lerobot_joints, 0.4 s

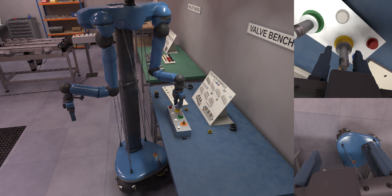R joints 97 -7 120 0 -113 0, 43 -513 153, 0 0 -100, -99 12 0, 94. L joints 4 -22 126 0 -104 -89, 297 231 116, 0 0 -100, -100 -9 0, 44. Torso joints 845. Base. Camera 1294 -594 959, -75 41 -52, 50 87 -3
{"right_j1.pos": 96.9, "right_j2.pos": -6.8, "right_j3.pos": 120.1, "right_j4.pos": -0.2, "right_j5.pos": -113.4, "right_j6.pos": -0.2, "right_grip.pos": 100, "left_j1.pos": 4.0, "left_j2.pos": -21.6, "left_j3.pos": 125.6, "left_j4.pos": -0.2, "left_j5.pos": -104.1, "left_j6.pos": -88.8, "left_grip.pos": 47, "t1.pos": 844.9, "forward.pos": 0.0, "left.pos": 0.0, "turn_left.pos": 0.0}

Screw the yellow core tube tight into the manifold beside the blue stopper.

{"right_j1.pos": 96.9, "right_j2.pos": -6.8, "right_j3.pos": 120.1, "right_j4.pos": -0.2, "right_j5.pos": -113.4, "right_j6.pos": -0.2, "right_grip.pos": 100, "left_j1.pos": 4.2, "left_j2.pos": -21.8, "left_j3.pos": 123.9, "left_j4.pos": 0.0, "left_j5.pos": -102.3, "left_j6.pos": -41.0, "left_grip.pos": 47, "t1.pos": 844.9, "forward.pos": 0.0, "left.pos": 0.0, "turn_left.pos": 0.0}
